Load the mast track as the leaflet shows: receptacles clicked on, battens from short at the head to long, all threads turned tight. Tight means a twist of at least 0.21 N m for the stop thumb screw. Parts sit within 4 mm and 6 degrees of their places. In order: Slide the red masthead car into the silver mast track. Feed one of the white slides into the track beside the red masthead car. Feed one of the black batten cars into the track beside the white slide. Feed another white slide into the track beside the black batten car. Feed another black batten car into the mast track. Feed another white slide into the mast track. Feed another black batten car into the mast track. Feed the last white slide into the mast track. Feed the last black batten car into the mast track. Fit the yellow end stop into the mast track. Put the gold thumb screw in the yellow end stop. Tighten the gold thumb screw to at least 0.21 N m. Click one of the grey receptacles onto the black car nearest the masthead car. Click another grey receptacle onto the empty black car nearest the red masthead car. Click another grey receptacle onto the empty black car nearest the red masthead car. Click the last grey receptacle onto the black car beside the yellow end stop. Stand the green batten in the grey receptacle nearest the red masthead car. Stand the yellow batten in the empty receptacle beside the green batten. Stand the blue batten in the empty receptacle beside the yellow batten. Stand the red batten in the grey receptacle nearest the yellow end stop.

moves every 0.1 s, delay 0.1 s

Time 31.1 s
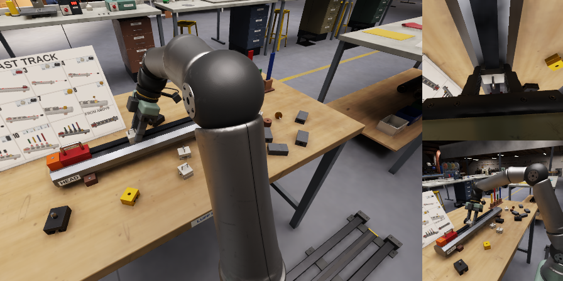C540 R438602372461589476551499414037e503530309 E470541

R460500477
R466500481
R478500488
R489500494
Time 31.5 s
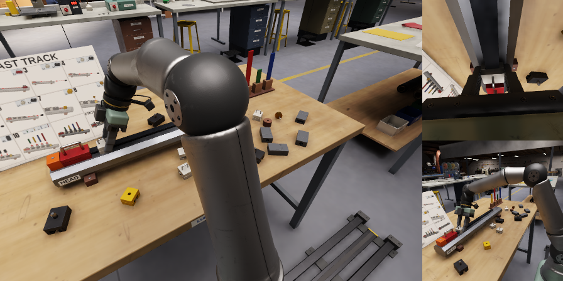C540 R423602363461589476551500414037e500530307 E470541

R496500499
hold
hold
R500500500
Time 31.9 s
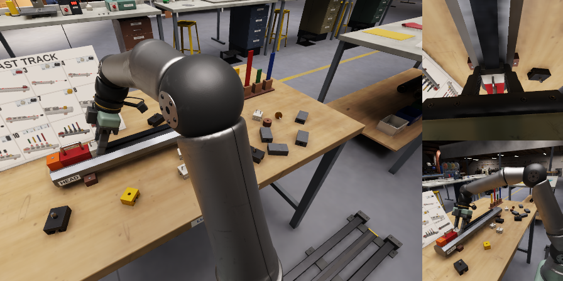C540 R420602362460589476551499414037e499530307 E470541

hold
hold
hold
R500500501500500500519
hold
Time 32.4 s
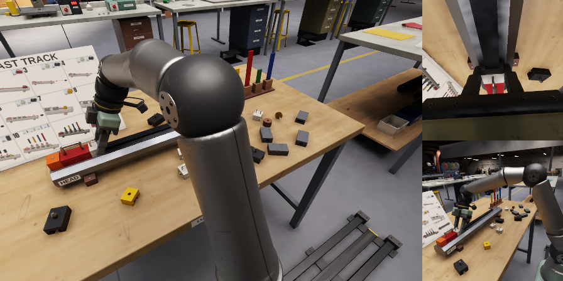C540 R420602361460589476551500414037e499530307 E470541

hold
hold
hold
R500495500
R500487500500499500504
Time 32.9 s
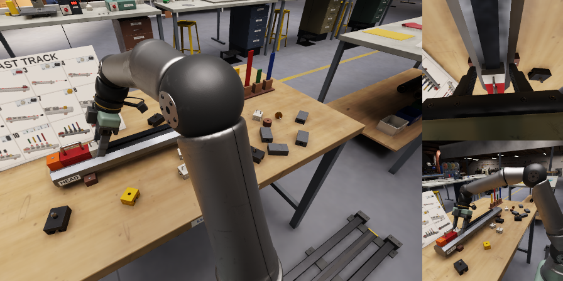C540 R420602362460589476551500414056e499530307 E470541

R500473497501497499500
R499459493502493498500
R498454484503486496500
R496458476505478494500
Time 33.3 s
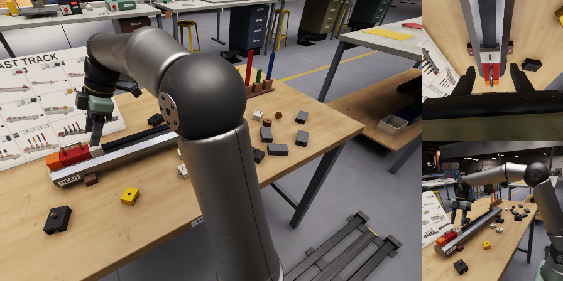C540 R420587359464590475558501419060e499529305 E470541

R494471467507473493500
R493486460509469492500
R492500458510468493500
R491510458511468495500
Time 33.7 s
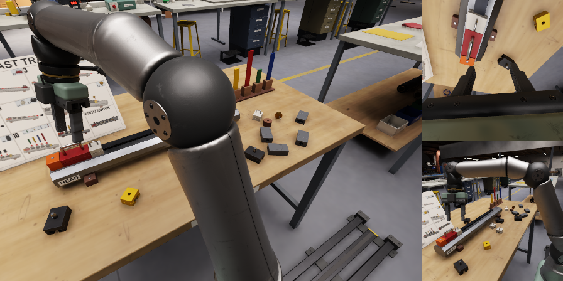C540 R417578342488596477589501455060e495529300 E470541

R490520458511468496500
R489527457512468497500
R489533460512470499500
R490537463511472500500
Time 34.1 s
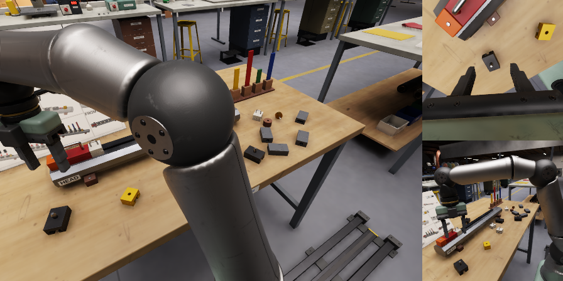C540 R412589324500600492600501502060e495526292 E470541

R492534472508479500500
R495525482504487501500
R498514492502494501500
hold
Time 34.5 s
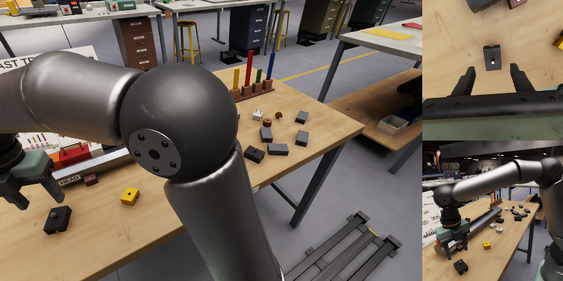C540 R410600315500600500597500524060e495526289 E470541

hold
hold
R500507500
R500515500
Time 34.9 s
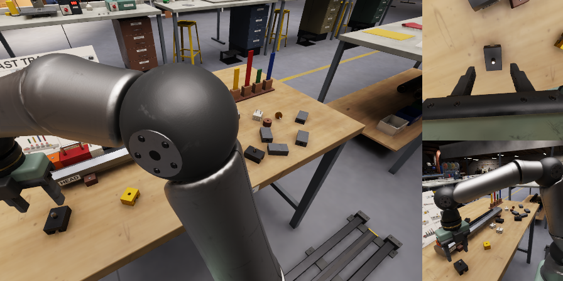C540 R409601315500600501597500525060e495526289 E470541

R500524499499500500500
R501530499
R501529500
R500523500500501500500
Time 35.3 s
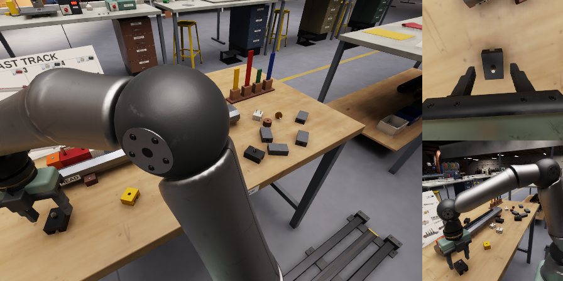C540 R410612314500600500597500525060e493527290 E470541

R500515500
R500508500500500500500
R501503500
hold
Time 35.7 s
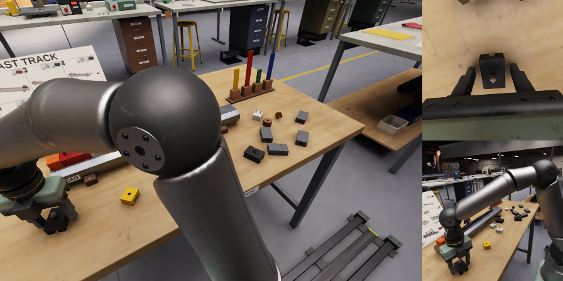C540 R410618314500600499597500524060e491528292 E470541

hold
R499500500500500500460
R499500500500500500460
R500501500500500500460
R501501500500500500490
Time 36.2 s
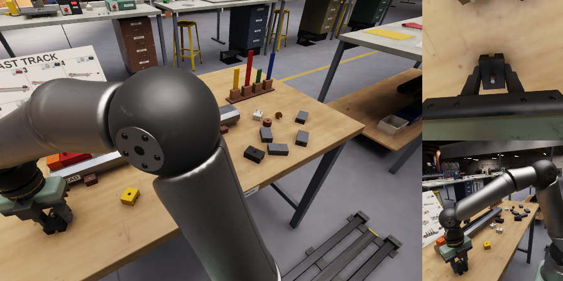C540 R410618314500600500597500524037e491528292 E470541

R500501500500500500490
R500501500500500500490
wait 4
R502495502500501500500
R505489505500503500500
R512479512500507500500
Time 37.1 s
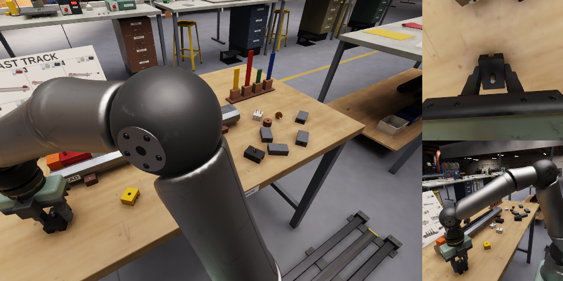C540 R410616315500600500597500523037e492527292 E470541

R521473521500510500500
R530472529500513500500
R536474536500515500500
R538477539500516500500
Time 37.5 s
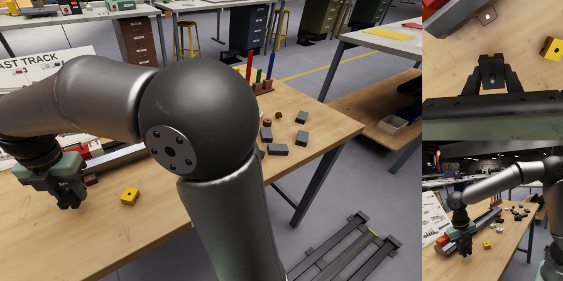C540 R421605325500600500600500506037e499525289 E470541

R540479540500515499500
R540480540500515499500
R541481541500515500500
R542483541500514500500
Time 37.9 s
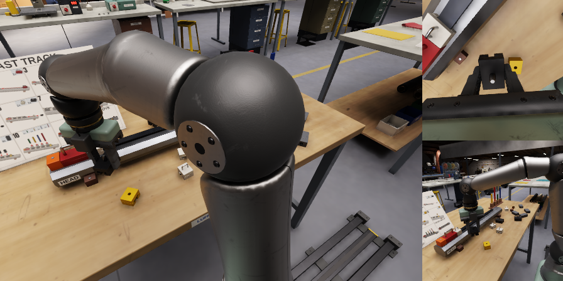C540 R438596343500600499598500483037e507523286 E470541

R541485541500514499500
R540485541500514499500
R541487541500514500500
R541488541501514500500
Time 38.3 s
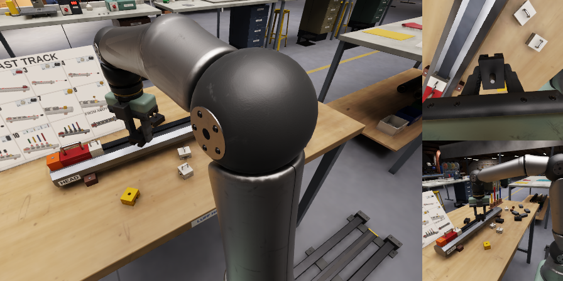C540 R459589364500600499591500459037e510523290 E470541

R541489541501513500500
R541491541500513500500
R542492542500514500500
R542494542500514499500
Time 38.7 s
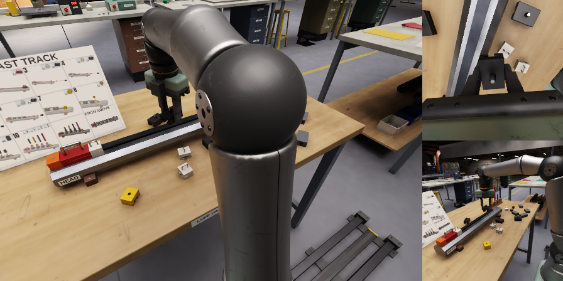C540 R475585379499600499583500443037e510524295 E470541

R542497541500514499500
R542501542501514500500
R542504542501514500500
R541510541500514500500
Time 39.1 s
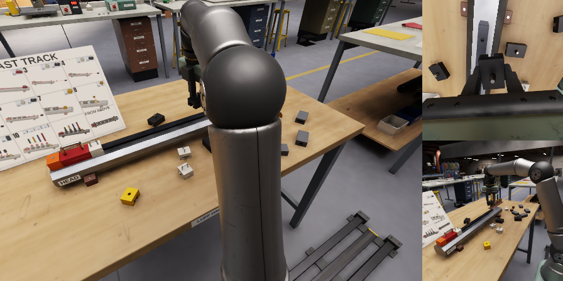C540 R496584400499600499566500425037e511530311 E470541

R538517538500514500500
R532527532501511500500
R525533525501508499500
R516529515500505499500
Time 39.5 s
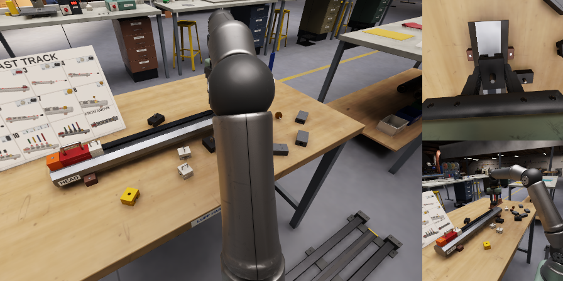C540 R510593413499600499554500416037e512535322 E470541

R507521507
R502510503
R500503501
hold
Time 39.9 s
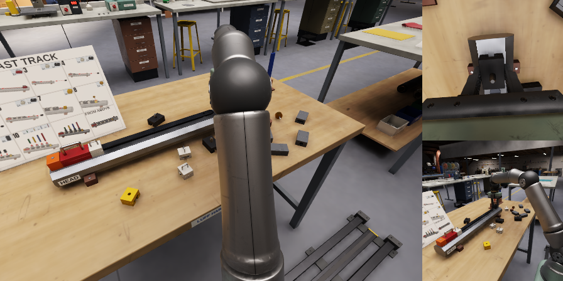C540 R513601417500600499551500414037e513538327 E470541

hold
R498503498500500501500
R494506495
R490504493
R484500491e499494491
